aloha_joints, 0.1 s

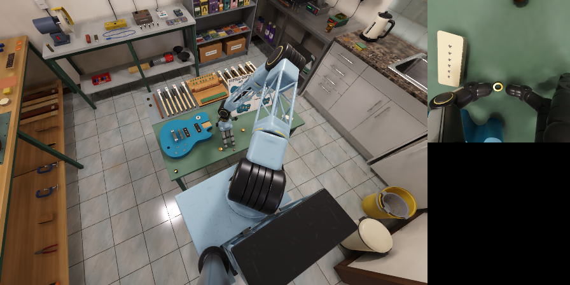R joints 50 79 30 102 -85 31 -129, 583 -233 7, -3 1 -100, -99 16 3, 25, tips 0 -25 158, 30 123 159, 0 23 160, -30 125 157. Torso joints 823. Camera -2 172 1117, 43 -23 -87, -48 -88 0
[0.869, 1.377, 0.531, 1.775, -1.482, 0.541, -2.254, 0.16, 0.000, -0.025, 0.158, 0.030, 0.123, 0.159, 0.000, 0.023, 0.160, -0.030, 0.125, 0.157, 0.823]

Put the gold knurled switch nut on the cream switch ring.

[0.869, 1.377, 0.531, 1.775, -1.483, 0.541, -2.253, 0.11, 0.000, -0.020, 0.158, 0.030, 0.125, 0.157, 0.000, 0.019, 0.160, -0.030, 0.125, 0.156, 0.823]
